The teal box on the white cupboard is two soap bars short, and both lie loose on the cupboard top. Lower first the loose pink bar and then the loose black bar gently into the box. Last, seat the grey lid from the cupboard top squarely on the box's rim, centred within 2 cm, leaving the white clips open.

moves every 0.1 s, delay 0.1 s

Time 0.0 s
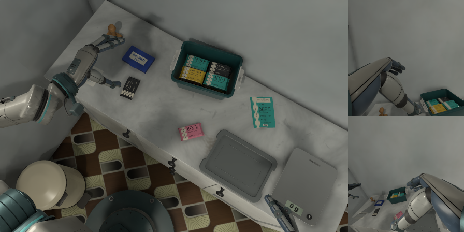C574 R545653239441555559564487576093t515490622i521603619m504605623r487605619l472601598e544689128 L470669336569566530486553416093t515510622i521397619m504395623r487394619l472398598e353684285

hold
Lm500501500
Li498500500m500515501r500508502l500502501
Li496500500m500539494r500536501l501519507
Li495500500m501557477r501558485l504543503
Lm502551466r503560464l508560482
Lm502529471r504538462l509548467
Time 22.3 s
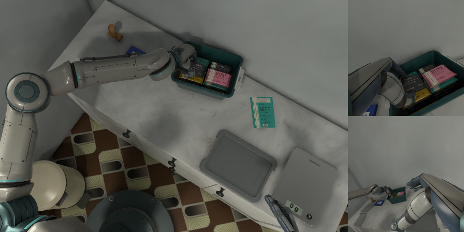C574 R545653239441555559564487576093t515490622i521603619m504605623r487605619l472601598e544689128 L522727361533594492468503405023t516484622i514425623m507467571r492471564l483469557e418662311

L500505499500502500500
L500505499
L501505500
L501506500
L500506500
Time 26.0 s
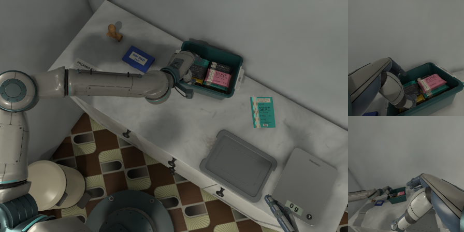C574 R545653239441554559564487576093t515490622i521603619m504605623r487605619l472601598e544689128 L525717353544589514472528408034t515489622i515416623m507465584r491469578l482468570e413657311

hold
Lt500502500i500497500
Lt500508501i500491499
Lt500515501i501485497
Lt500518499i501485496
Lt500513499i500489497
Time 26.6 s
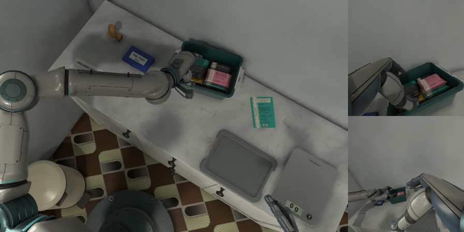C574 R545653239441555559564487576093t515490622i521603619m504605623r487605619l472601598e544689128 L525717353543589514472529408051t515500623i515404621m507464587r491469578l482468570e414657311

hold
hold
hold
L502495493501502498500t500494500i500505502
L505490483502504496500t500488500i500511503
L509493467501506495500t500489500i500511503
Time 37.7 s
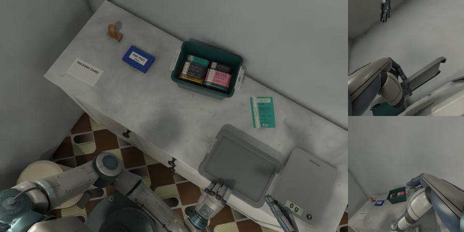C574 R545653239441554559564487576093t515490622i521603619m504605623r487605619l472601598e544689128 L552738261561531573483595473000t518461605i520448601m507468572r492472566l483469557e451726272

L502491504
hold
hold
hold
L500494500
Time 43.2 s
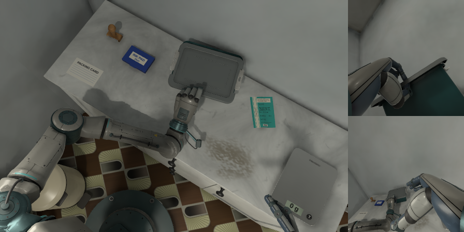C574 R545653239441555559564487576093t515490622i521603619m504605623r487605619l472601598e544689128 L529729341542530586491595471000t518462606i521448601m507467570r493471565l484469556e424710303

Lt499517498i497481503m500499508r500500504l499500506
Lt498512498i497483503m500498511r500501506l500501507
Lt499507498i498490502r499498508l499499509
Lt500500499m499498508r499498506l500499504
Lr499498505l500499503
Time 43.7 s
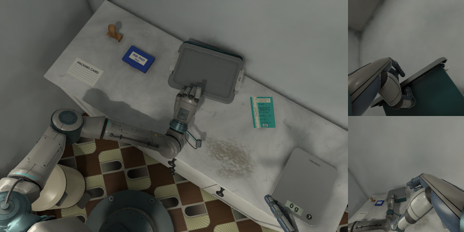C574 R545653239441555559564487576093t515490622i521603619m504605623r487605619l472601598e544689128 L529729341542530586490595471014t517476604i517429605m507466580r492471572l483470563e424710303

Lm500499505l500499502
Lm500499503r500499503l500499505
hold
hold
L500500501499500500500t500503501i500497500
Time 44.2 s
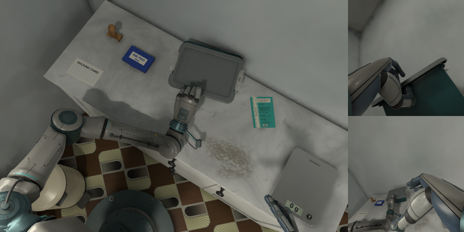C574 R545653239441555559564487576093t515490622i521603619m504605623r487605619l472601598e544689128 L529729341542530586490595471013t517475604i517430606m506464586r491469578l482468569e424710303

L500500502497500500500
L501500503496500501500
L501501504495500502500
L501501504494500502500
L501500504494500502500
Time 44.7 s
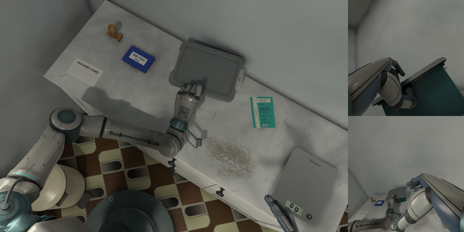C574 R545653239441555559564487576093t515490622i521603619m504605623r487605619l472601598e544689128 L529729342541536584489593465018t517478605i517427606m506464586r491469579l482468570e424709304

L501500504495500502500
L501501504495500502500
L501501503494500502500
L501501504494500501500
L501501504495500501500
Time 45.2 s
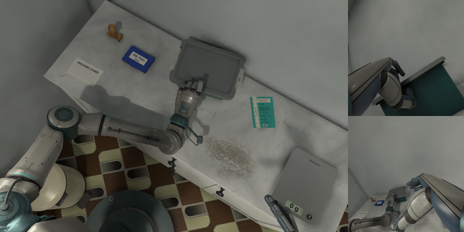C574 R545653239441555559564487576093t515490622i521603619m504605623r487605619l472601598e544689128 L530730344540547579486588455018t517478605i517427606m506464586r491469579l482468570e423707305

L501501504495500502500
L500500500500500500500m500499503
Lm500498504
hold
Lm500499503
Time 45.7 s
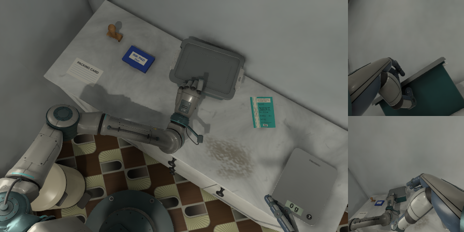C574 R545653239441554559564487576093t515490622i521603619m504605623r487605619l472601598e544689128 L530730344539549577485587452018t517478605i517427606m506464586r491469579l482468570e423706305

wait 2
L501501500502496501500t500498499i500503499m500500501r500500499
L501502500504492501500t500491498i501509497m500501498r500501497l500500499
L502503500507488501500t501485495i503516493m500502496r500501496l501501497
L501503500509485501500t501482494i503517492m500502496r500501496l501501496
L501503499508485501500t500504501i499495503m500499502r500500501l500499502
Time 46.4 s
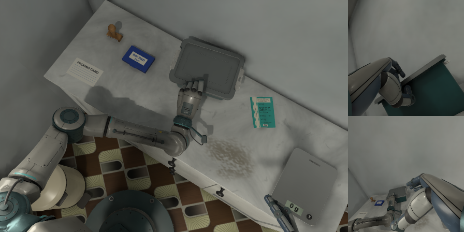C574 R545653239441555559564487576093t515490622i521603619m504605623r487605619l472601598e544689128 L529730344532546583488589455009t517473603i518432604m507465585r492469578l482468569e428708303

L502501501508485501500t500508502l500499503
L502501502507487501500t500510503i497488506
L501502501505490501500t500504502i499496502l500499502
L501502501503494500500t500500501i500499500m499499503
L501502501501498500500i500501499
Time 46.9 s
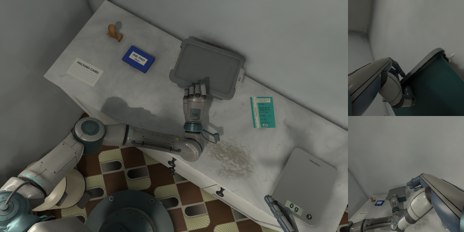C574 R545653239441555559564487576093t515490622i521603619m504605623r487605619l472601598e544689128 L529731345507533594497595467013t517475604i517429606m507464585r492469578l482468570e442710295

L500501501i500501499
Lt500495499i501505499
Lm500500501
Lt500496500i501505500
Li500505499
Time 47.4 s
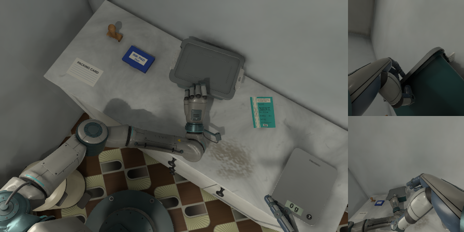C574 R545653239441555559564487576093t515490622i521603619m504605623r487605619l472601598e544689128 L529731344505532595498595469009t518472604i518432605m506464586r492469578l482468570e443710294

Lt500499500i500505499
Lt500498500i500505499
Lt500497500i500502500
Lt500496500i500499500
Lt500500499i500501499
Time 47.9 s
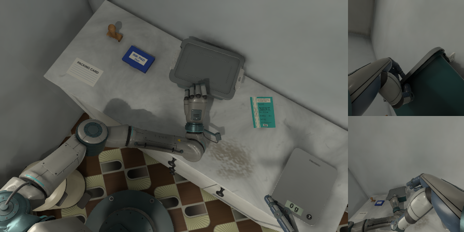C574 R545653239441554559564487576093t515490622i521603619m504605623r487605619l472601598e544689128 L529731345505532595498595468001t517467604i518438605m506464586r492469578l482468570e443710295

Lt501496497i502507496m500500499r500500498l500500499
Lt501488493i503515491m500501496r500501496l501501497
Lt503480488i505521485m501502496l501501496
Lt503479487i504520485m501502496r500501496l502501496
Lt503478487i504520485m500502496r500501496l502501496
Li505519486m500501496r500501496l501501496
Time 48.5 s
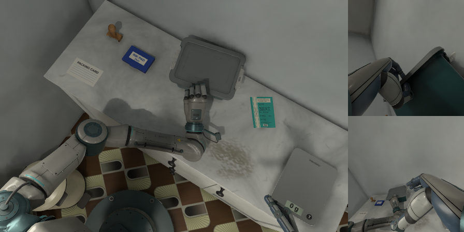C574 R545653239441555559564487576093t515490622i521603619m504605623r487605619l472601598e544689128 L529731345505532595498595469000t518465603i519442602m507466581r492470574l483469565e443710295

Li504518488m500501496r500501496l501501496
Lt502478485i504518487m500501496r500501496l501501496
Lt502478484m500501496r500501496
Lm500501496r500501496l500500498
Lt503478483m500500496r500501496
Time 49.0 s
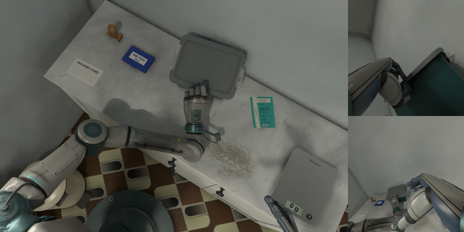C574 R545653239441554559564486576093t515490622i521603619m504605623r487605619l472601598e544689128 L529731344505531595498595469000t518465605i519442603m507468575r492472569l484470559e443710295

hold
Lm500500497r500500497l500499499
L500501501e498503499
L500501500
L499501498r500499498
L499500497
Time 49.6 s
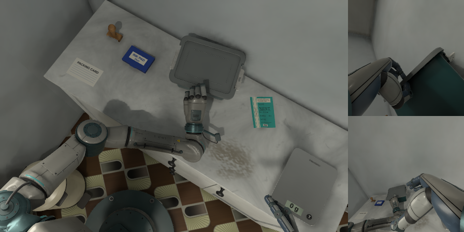C574 R545653239441554559564487576093t515490622i521603619m504605623r487605619l472601598e544689128 L529731344505531595498595469000t518464604i519442603m507468570r492472566l483469557e443711294

L498500496
L498500495i504520485r500500497
L498500495
L499500496
hold
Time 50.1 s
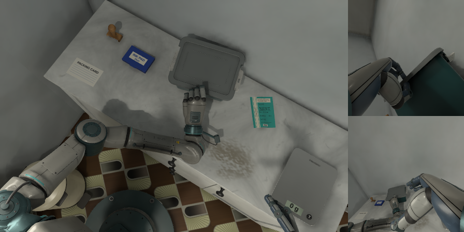C574 R545653239441555559564487576093t515490622i521603619m504605623r487605619l472601598e544689128 L528731342505531595498595469000t518463604i519441604m507468570r492472564l483469557e442711295

hold
L499500498
L499500497t503483489i503516490r500500499
Lt501494496i501506497
L500500500t500501500i500499500r499500500l500500499
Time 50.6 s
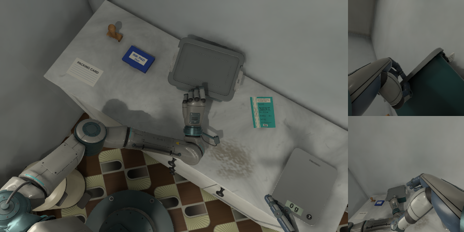C574 R545653239441555559564487576093t515490622i521603619m504605623r487605619l472601598e544689128 L528731342505532595498595469000t518463605i519441604m507468570r493472564l483469557e442711295

Lt500503499i500497500r499500500l500500499
L501500501t500500499i500500499r500500499l500500501
Lt500502500i500499500r501500500l500500501
Lt499508500i499492501m500499504r500500503l500500504
Lt499512501i498489501m500498509r499499506l500500505
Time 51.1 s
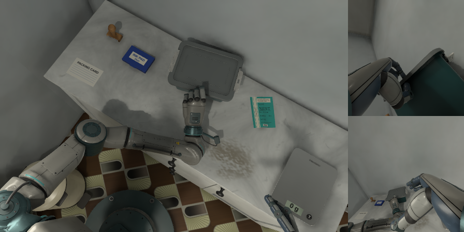C574 R545653239441555559564487576093t515490622i521603619m504605623r487605619l472601598e544689128 L528731342505532595498595468000t518466604i519438604m507468570r492472564l483469556e442711295

Lt500509501m500497512l500499510
Lt500503499i499498500m499498510r499498509l500499506
Lt500499499m499498507
Lm500498505r500498505l500499502
Lr500499503l500499505
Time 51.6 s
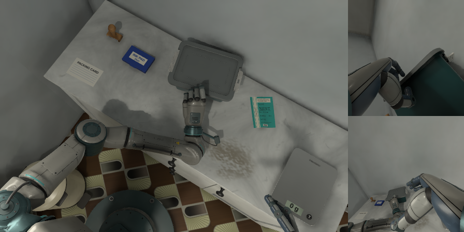C574 R545653239441555559564487576093t515490622i521603619m504605623r487605619l472601598e544689128 L528731342505532595498595468014t517476604i517429605m506465584r491470575l482468565e442711295

Lm500499502l500499505
hold
Lt500503500i500498500
L500500501496501500500l500500501
L501500502493502501500
L501500503492502501500
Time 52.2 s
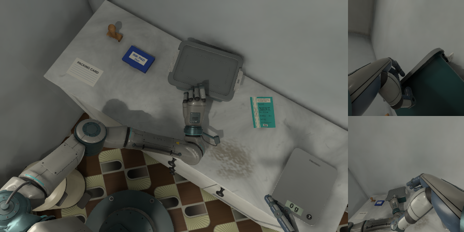C574 R545653239441555559564487576093t515490622i521603619m504605623r487605619l472601598e544689128 L528731342506534594498594466016t517477604i517428605m506464587r491469578l482468570e441711295

L501500502491502500500
L502500502491502500500
L502500502492502501500
L501500502493502501500
L501501502494502500500
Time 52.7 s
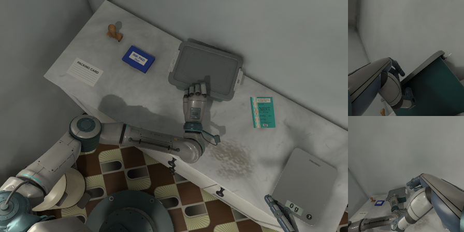C574 R545653239441554559564487576093t515490622i521603619m504605623r487605619l472601598e544689128 L529732343509548587495587452017t517478604i517427605m506464587r491469578l482468570e439710298

L502501502495501500500
L500500500500500500500
L500500500501500500500
L500501500
hold
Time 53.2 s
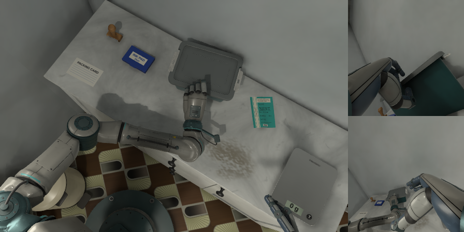C574 R545653239441554559564487576093t515490622i521603619m504605623r487605619l472601598e544689128 L529732343510553584494585448017t517478604i517427605m506464586r491469578l482468570e438709299

hold
hold
L499500499
L497498492
L495495484498501500500
L493490481493504497500
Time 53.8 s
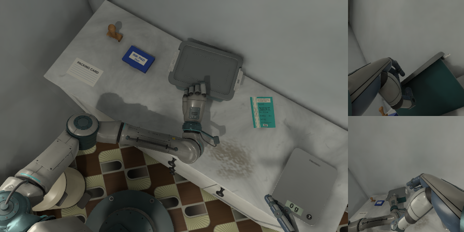C574 R545653239441555559564487576093t515490622i521603619m504605623r487605619l472601598e544689128 L529731341510554584494584447017t517478604i517427605m506464587r491469578l482468570e437709299

L492486482487508495500
L492485486483510493500
L493485489480511492500e470499509
L494483490480512492500
L494483490480512492500
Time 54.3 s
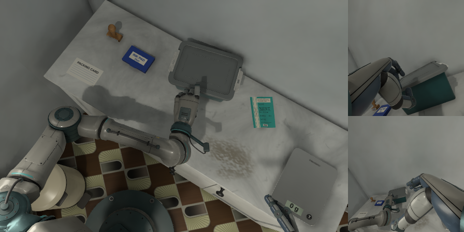C574 R545653239441554559564487576093t515490622i521603619m504605623r487605619l472601598e544689128 L525724332530573562492566426017t517478604i517427605m506464587r491469578l482468570e425707304

L494482491481512492500
L495481492483511493500
L496482492486509494500
L496483493488507495500e486500501
L497485494491506496500
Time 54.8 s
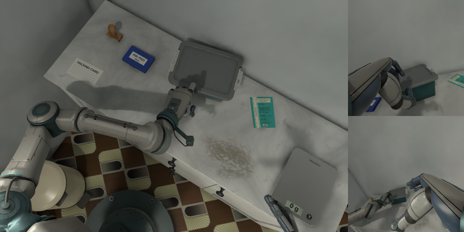C574 R545653239441554559564487576093t515490622i521603619m504605623r487605619l472601598e544689128 L523716326548582532483544412017t517478604i517427605m506464587r491469578l482468570e411705307

L498488495494504497500
L499493497497502499500
hold
hold
hold
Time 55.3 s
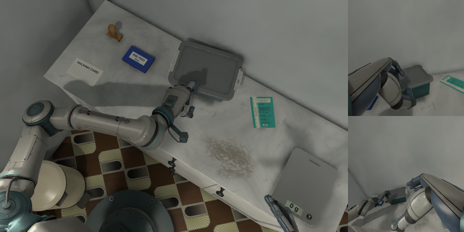C574 R545653239441555559564487576093t515490622i521603619m504605623r487605619l472601598e544689128 L523710324553582520479536409017t517478604i517427605m506464587r491469578l482468570e408704307

hold
hold
hold
hold
hold
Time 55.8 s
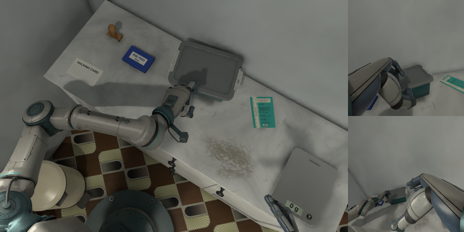C574 R545653239441555559564487576093t515490622i521603619m504605623r487605619l472601598e544689128 L523711324553582520479536409017t517478604i517427605m506464587r491469578l482468570e408704307

hold
hold
hold
hold
hold
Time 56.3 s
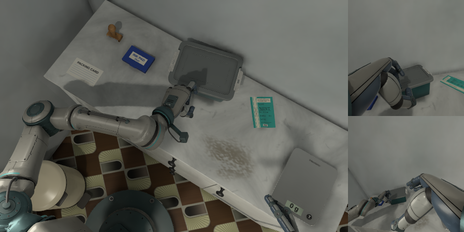C574 R545653239441555559564487576093t515490622i521603619m504605623r487605619l472601598e544689128 L523711324553582520479536409017t517478604i517427605m506464587r491469578l482468570e408704307

done
